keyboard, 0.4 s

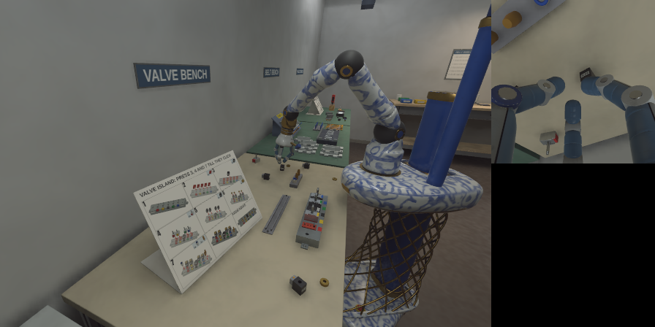R 188 437 1111, -10 99 10, -99 -10 -9, 20, tips 0 -18 146, 16 9 146, -15 9 146. Base. Camera 565, 0 38 92, 100 -1 0

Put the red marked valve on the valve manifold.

> a42 f12 w108 k2 e33 j7
